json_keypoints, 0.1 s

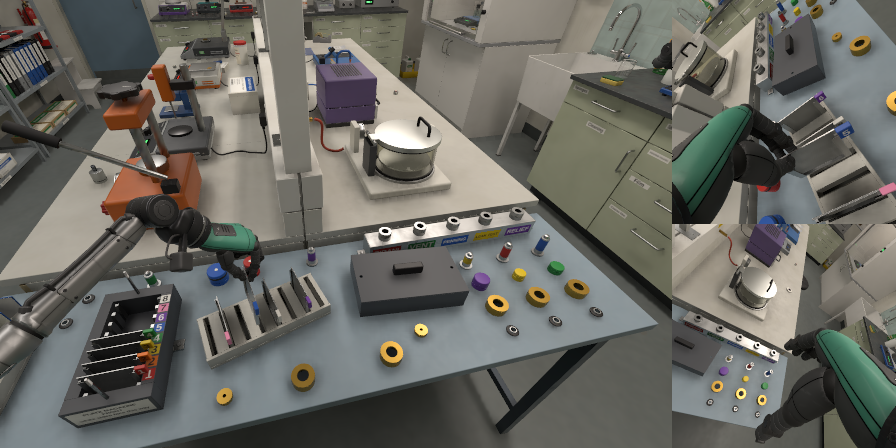R 428 -415 548, 0 0 -100, 100 0 0, 96, tips 15 -12 123, 21 106 124, 4 106 125, -13 107 122, -28 104 102. L 510 163 147, 1 0 -100, -44 90 0, 0, tips 15 -41 124, 24 -53 125, 6 -53 125, -10 -40 63, -21 -39 57. Base. Head -2 41. Camera 85 -3 648, 75 -3 -66, -4 -100 0
{"right": {"points": [428.5, -414.9, 667.5, 370.4, -414.9, 547.6, 486.4, -414.8, 547.5], "thumb": [15.0, -12.0, 123.1], "index": [21.1, 105.6, 124.2], "middle": [4.0, 106.3, 125.3], "ring": [-12.5, 106.7, 121.6], "little": [-28.1, 104.4, 102.2]}, "left": {"points": [508.2, 162.8, 267.4, 505.4, 172.3, 147.4, 514.3, 154.4, 147.4], "thumb": [14.9, -41.1, 123.7], "index": [24.3, -52.6, 125.3], "middle": [5.8, -53.5, 124.6], "ring": [-10.0, -39.9, 63.0], "little": [-20.9, -39.2, 56.7]}, "base": [0.0, 0.0, 0.000], "head": [-0.037, 0.716]}

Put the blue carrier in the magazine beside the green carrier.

{"right": {"points": [428.3, -414.9, 667.6, 370.2, -414.8, 547.6, 486.2, -414.7, 547.6]}, "left": {"points": [506.8, 166.5, 325.8, 503.6, 175.9, 205.8, 513.6, 158.5, 205.9], "thumb": [17.0, -59.4, 116.4], "index": [21.6, -42.8, 121.6], "middle": [5.3, -45.4, 121.0], "ring": [-10.1, -39.9, 60.7], "little": [-20.4, -40.2, 55.1]}, "base": [0.1, -0.1, 0.000]}
